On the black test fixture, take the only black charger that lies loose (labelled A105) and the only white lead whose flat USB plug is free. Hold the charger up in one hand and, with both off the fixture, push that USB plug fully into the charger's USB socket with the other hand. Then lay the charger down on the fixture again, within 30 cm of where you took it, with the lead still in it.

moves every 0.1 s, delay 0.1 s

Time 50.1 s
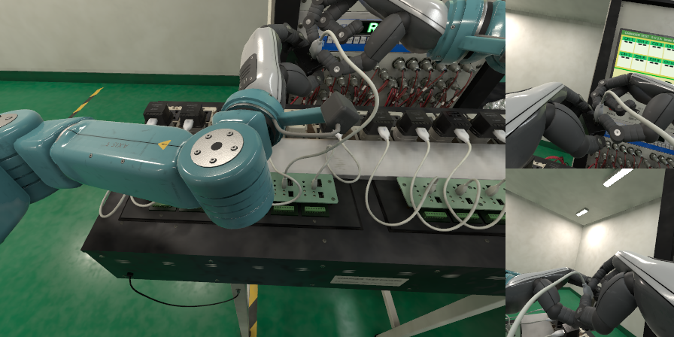C549 R521534328419558501455437563005t519533607i518559608m507545562e623543268 L522540333569531565547549427031t514476624i520431625m504430625e432554302

R503501501t499508496 Lt503470490i500519494m500512496
R501501501497500500500 Lt504467488i500522493m500514495
R500501501493500499500t499509495i502489493 Lt504470490i500519494m500512496
R499501501490499499500t500512494i503486492 Lt504467488i500522493m501513495
R499501502488499499500t500511494i503487492 Lt505463486i499524492m501515495
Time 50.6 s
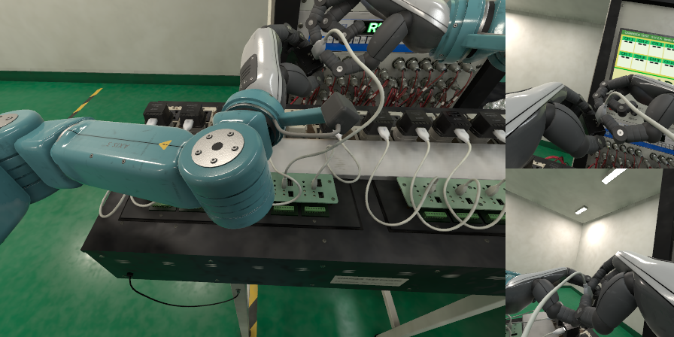C549 R522534328419559498455440566004t519533607i518559608m507545562e623543268 L522540333569532565547549427031t514476624i521432625m503430625e432554302

R499500503489500499500 Lt505461484i499525491m501516494
R499500504492500499500t500514492i503485490
R498501503496500499500t500513493 L500500499
R499502502t500509496i500489493
Rt500511494i502486491
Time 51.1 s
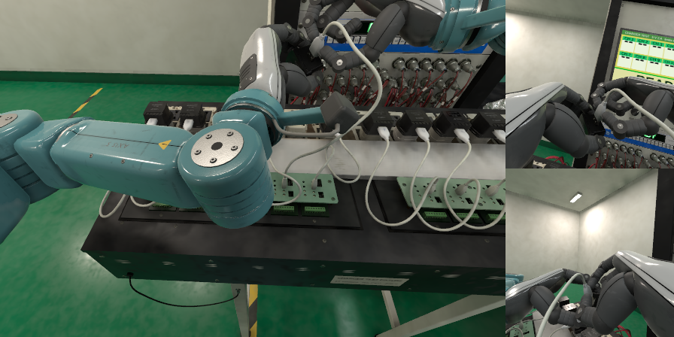C549 R521534329420559487453452574004t518533606i519559608m507545562e621540271 L522540333569532565547549427031t514476624i522432625m504430625e432554302

R501502501t500514493i503484490
Rt501516491i504483488
R500502501t501518489i504481486
Rt501520488i504479485
R500501500502499501500 Lt507461484
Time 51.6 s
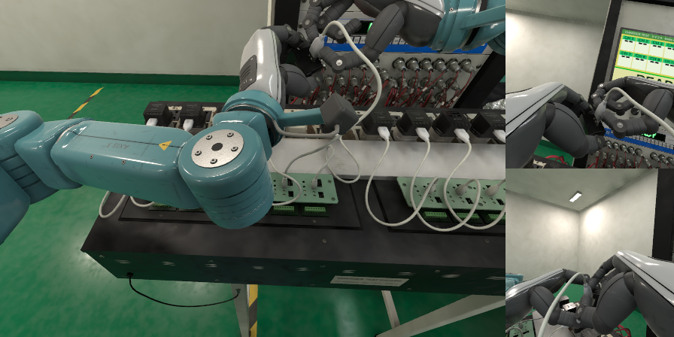C549 R521535329420559488453452574004t519533607i518559608m507545562e621540271 L522540333569532565547549426031t514476624i522432625m504430625e432554302

R501499499505499502500
R501499498507499504500
R501499498509499505500
R501500499508499504500
R501501499505499502500
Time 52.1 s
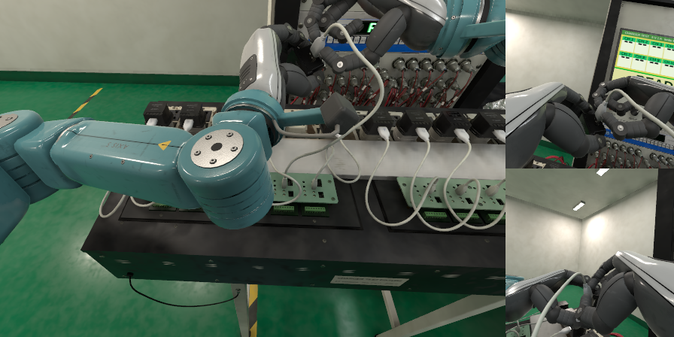C549 R521534329417556492455443569004t519533607i519559608m507545562e622544270 L522540333569531565547549427031t516476624i522432625m504430625e432554302

R501501500503499501500
R501500500502500500500
hold
R500500501
R500501501500501499500t500518489i504481486
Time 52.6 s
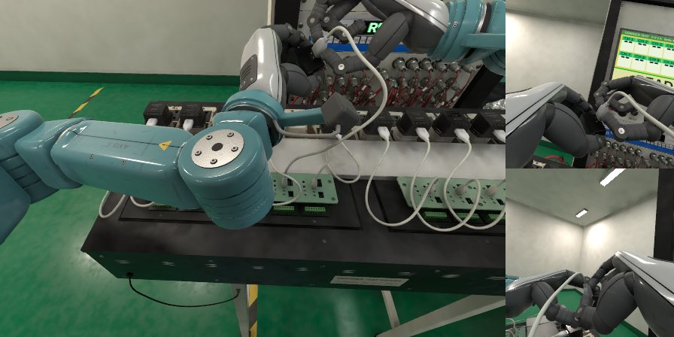C549 R522534329417555494455439565004t519533607i519559608m507545562e622546269 L522540333569531565547549427031t516476624i522432625m504430625e432554302

Rt500519488i504480485
R500500500500500500500t500520488i504479485
hold
hold
hold
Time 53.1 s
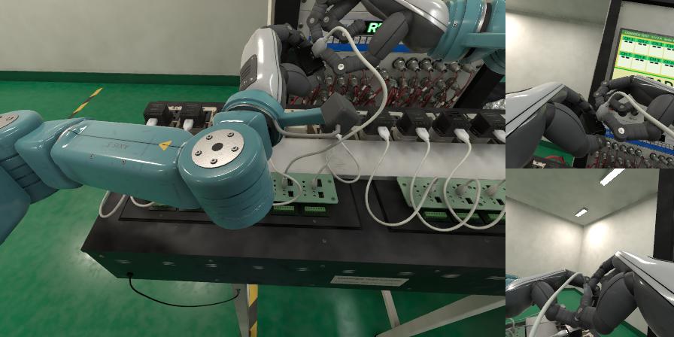C549 R522534329417556495455439565004t518533607i519559608m507545562e622546269 L522540333569532565547549427031t516476624i522432625m504430625e432554302

hold
R501500500
hold
hold
R500500501
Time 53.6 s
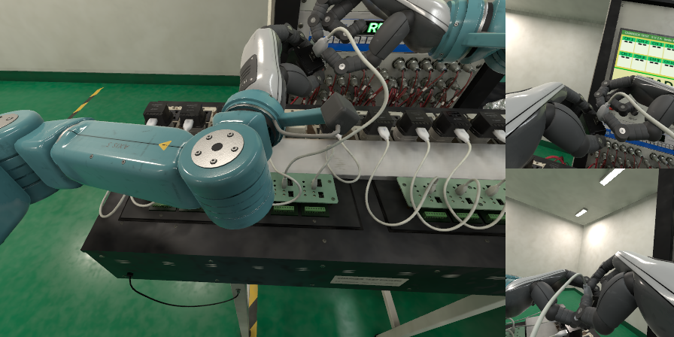C549 R522534329417555495455439565004t518533607i519559608m507545562e622546269 L522540333569531565547549427031t516476624i522432625m504430625e432554302

hold
hold
Rt500518489i503481486 Lt505465487i498523492m500514495
R500500500t500514491i503484489m500501499 Lt504472491i499518494m500511496
Rt499510494i502488492 Lt503472491
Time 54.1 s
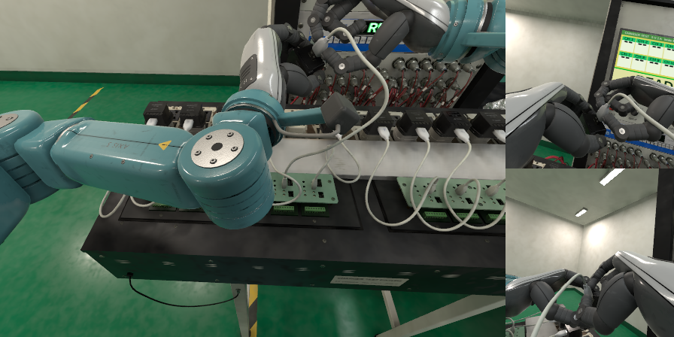C549 R522534329417555495455439565004t517533607i519559608m507545562e622546269 L522540333569531565547549427031t517476624i521432625m504430625e432554302

Rt499508495i501489493 Lt503470490i500519494
R500501500501501499500i502489493 Lt503466488i499522493m500512496
R499501500500501499500m500499501 Lt502472491i499518494m500511496
R500502500499501499500t500510494i503487491 Lt503468489i499521493m500512496
R500501500497501498500t500507495i502489493 Lt503464487i499523492m501513495
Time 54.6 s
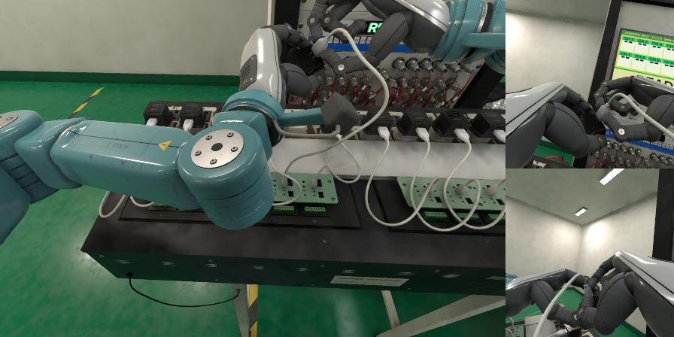C549 R522534329417556496455439566004t517533606i519559608m507545562e622545269 L522540333569531565547549427031t517477624i521431625m503430625e432554302

R499501500494501496500t500507496 Lt504461484i499526490m501514494
R498500501493501495500e500482502
R498500502492502495500i500490494 Lt503465487i499523492m501513495
R499500503494502496500 Lt504461484i498525491m501514495
R499501502
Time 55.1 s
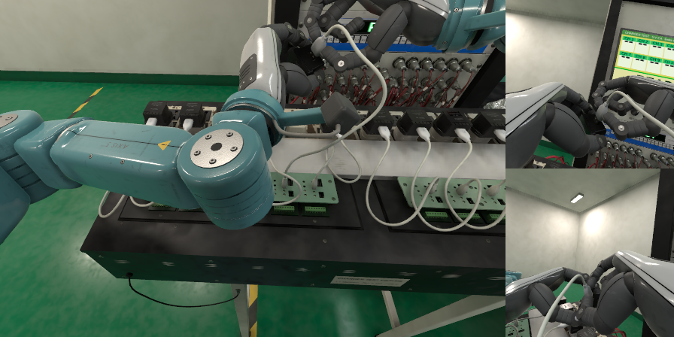C549 R522534329421561491453450573004t517533606i520559608m507545562e622538269 L522540333569532565547549427031t516477624i522432625m504430625e432554301

Rt500509495i500488493 L500499499t504461484
Rt501511494i501486492
Rt501513493i502484490
Rt501515491i504482488
Rt502518489i504480486
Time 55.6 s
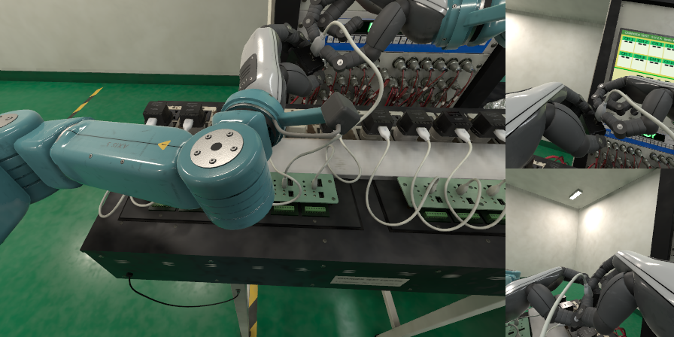C549 R522534329422562491453452574004t517533606i519559608m507545562e622537270 L522539333569531565547549427030t516476624i521432625m504430625e432554302

hold
R499501501t502519488i504479485
R499503502
R499505503
R499506503
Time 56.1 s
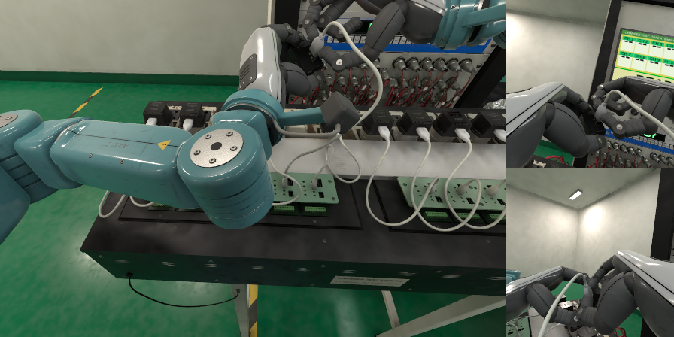C549 R521535330422562491453451574004t517533606i518559608m507545562e622537270 L522540333569532565547549427031t515476624i521432625m504430625e432554302

R499507504
R499508504
R500508504
R500508504
R499509504
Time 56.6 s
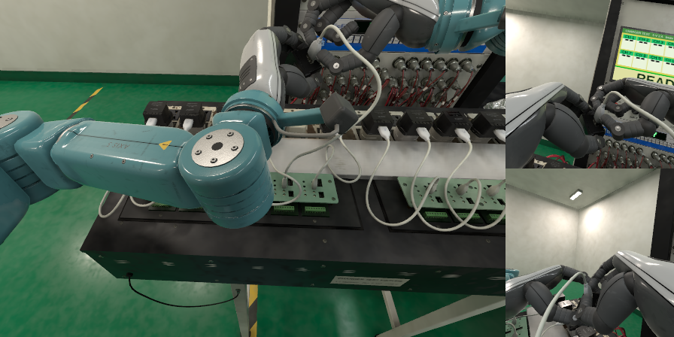C549 R521536331422562491453451574004t518533606i518559608m507545562e621538271 L522540333569532565547549426031t513476624i521432625m504430625e432554301

R499509504
hold
R499508503 Lt509462484i500526490m500516493
hold
hold
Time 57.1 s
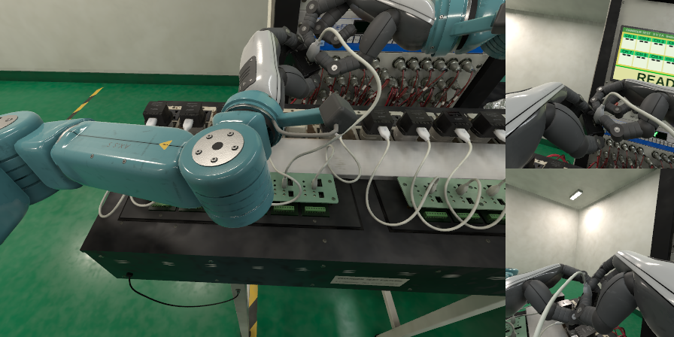C549 R521537332422562491453451573004t519533606i519559608m507545562e621539271 L521541334569533565547549426031t513476624i521432625m504429625e432554301

R500506502
hold
R500502500
R500499498
R500497497 Lt508461484m501516494
R501496497
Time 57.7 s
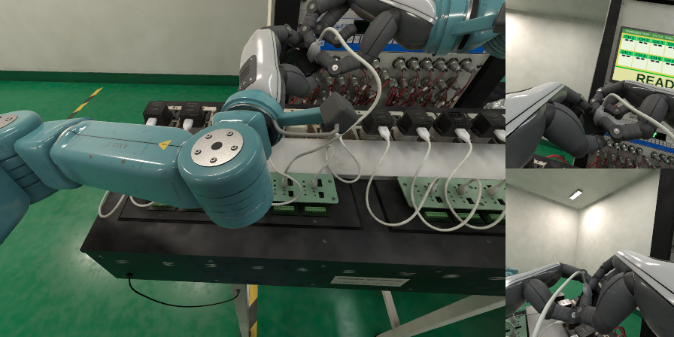C549 R521537331422562491453451574004t519533606i518559608m507545562e621539271 L522540333569532565547549426030t514476624i522432625m503430625e432554301

R501496497
R500496497
R500497498t499516490i504481487 Lt505466487i497522492m500513495
Rt498512493i503484490m500501499 Lt504472491i497518494m500510496
R500498499t499510494i503486491 Lt503468489i498521493m500511496
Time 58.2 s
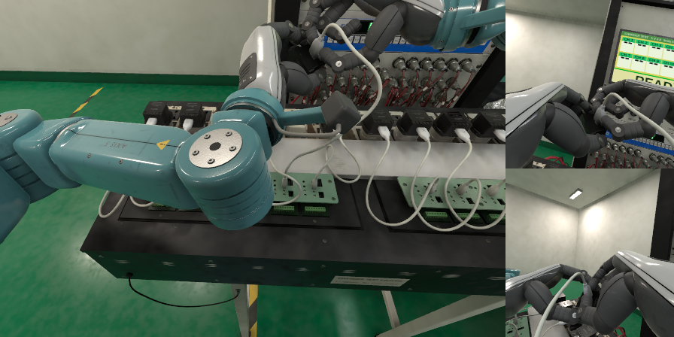C549 R522535330422562491453452574004t518533606i518559609m507545562e621538270 L522539332569531565546550427030t518477624i522432625m504431625e432554302

Rt500512493i503485490 Lt503464486i499523491m501512495
Rt501514491i503483488m500500501 Lt503461484i499526490m501513495
R500500500t501510494i503487492
R500501501t500503498i501496498m500499500
R500501501t500499500i501500500m500500499
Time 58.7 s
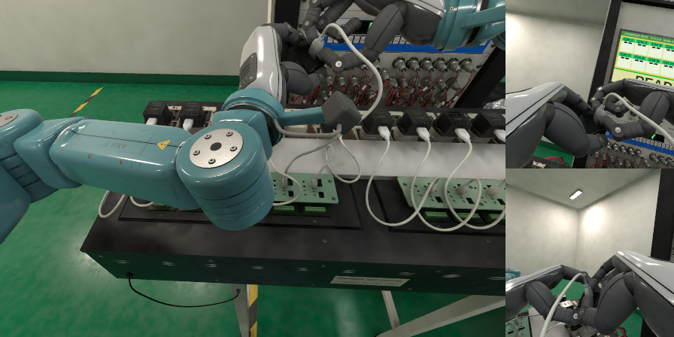C549 R521535330422562491453452574004t516533606i518560609m507546562e621538270 L522539332569531565546550427030t518477624i519432625m504431624e432554302

R500501501t500498500i499502500
Rt500497501i500502500
Rt500497500i500502499 Lt502461484
R502499500t500494500i499507499m500499503
R508494501t500492501i498509499m500499506
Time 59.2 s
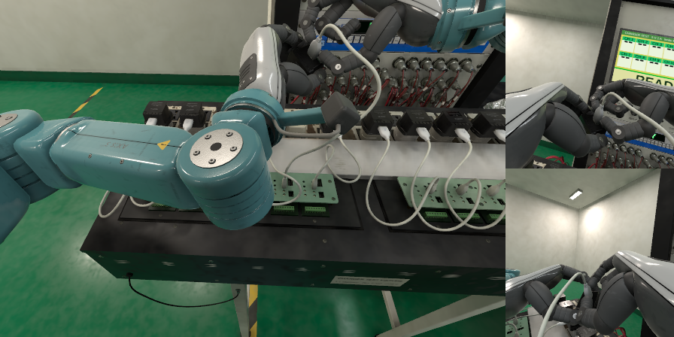C549 R521535330422562491453451574008t516531607i519562609m507546561e621538270 L522539333569532565547549427030t518476624i519432625m504431624e432554302

R515489502m500498509
R521485502t500497500m500499508 Lt501461484
R526483501m500499507
R533483500e509495487
R540484498 L500500500
